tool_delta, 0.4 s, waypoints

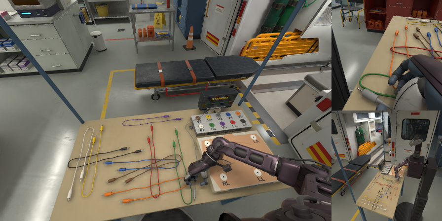R 124 630 126, 0 80 -59, -100 0 0, 21, tips 14 16 90, 14 62 91, 6 37 62, -8 34 55, -18 33 50. Base. Head -7 49. Camera 1508, 0 76 65, 100 0 0

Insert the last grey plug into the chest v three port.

R499501510500500500498t501502500i500497500m500500500r500500500l500500500
